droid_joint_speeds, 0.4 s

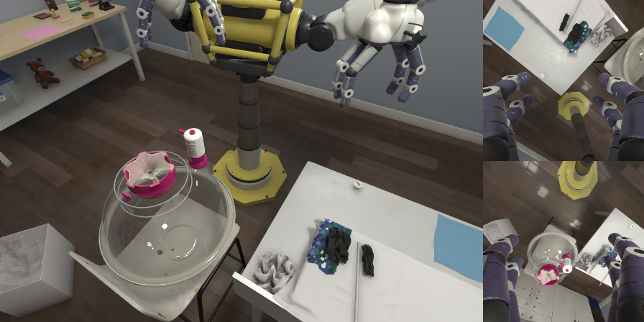R joints 141 10 -104 76 140 -99 -49, 571 0 1330, 0 0 -100, -39 92 0, 202, tips 29 -117 235, 29 116 235, -29 116 235, -29 -116 235. L joints 1 120 26 114 -59 94 -26, 500 577 1207, 15 5 -99, 51 -86 4, 155, tips 29 94 235, 29 -87 235, -29 -87 235, -29 87 235. Torso joints 557. Camera 1269 477 1655, -62 -26 -74, -37 93 -2

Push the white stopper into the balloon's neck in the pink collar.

[0.00, 0.00, 0.00, 0.00, 0.00, 0.00, 0.00, 0.00, 0.000, 0.000, 0.000, 0.000, 0.000, 0.000, 0.000, 0.000, 0.000, 0.000, 0.000, 0.000, 0.38, -0.53, -0.41, 0.41, -0.62, -0.01, 0.35, 0.38, 0.000, -0.028, 0.000, 0.000, 0.036, 0.000, 0.000, 0.036, 0.000, 0.000, -0.036, 0.000, 0.000]
